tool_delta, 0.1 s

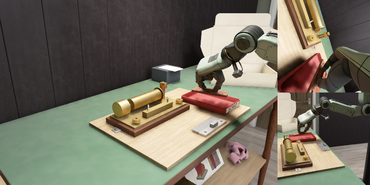R 280 300 885, 25 86 45, -87 -1 50, 13, tips 20 34 148, 20 79 150, 8 54 76, -13 51 68. Camera 386, 0 34 94, 100 0 0

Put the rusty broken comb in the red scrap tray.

R503500504500499500487t502522493i503479493m500500500r500500500
